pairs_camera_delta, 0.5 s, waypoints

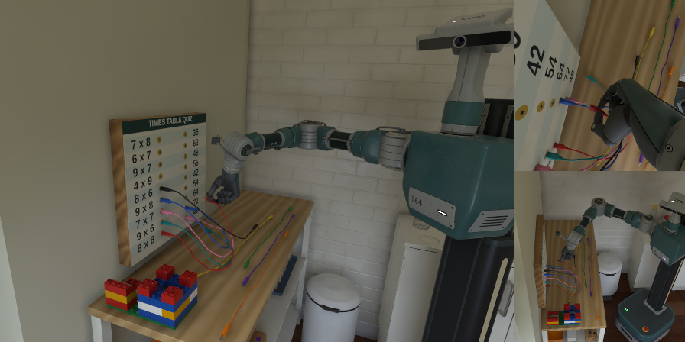R -154 107 978, -63 76 -14, 33 43 84, 1, tips 18 35 105, 19 57 107, 6 45 62, -10 43 55, -22 42 51. Base. Camera 511, 5 -96 -26

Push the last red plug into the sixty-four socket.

position x=-47 y=+5 z=+5 rotation rx=-4.9 ry=-6.4 rz=+4.9 grip=-1 thumb thumb_x=+1 thumb_y=+5 thumb_z=-2 index index_x=+1 index_y=-5 index_z=-2 middle middle_x=+0 middle_y=-1 middle_z=+1 ring ring_x=-1 ring_y=-1 ring_z=+1 little little_x=+1 little_y=+0 little_z=+0 | base forward=+0 left=+0 turn_left=+0.0
